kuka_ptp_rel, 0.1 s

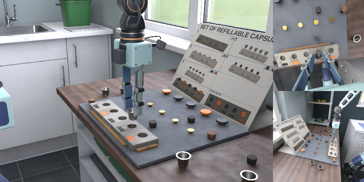R joints 22 24 2 122 -2 34 -18, 410 -136 95, 0 0 -100, -1 -100 0, 36. Torso joints 353. Camera -34 -797 424, 53 77 -34, 82 -57 0

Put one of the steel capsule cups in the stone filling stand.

PTP_REL {A1 -0.06, A2 0.62, A3 -0.06, A4 0.27, A5 -0.05, A6 -0.91, A7 0.06}
GRIP(28.1)
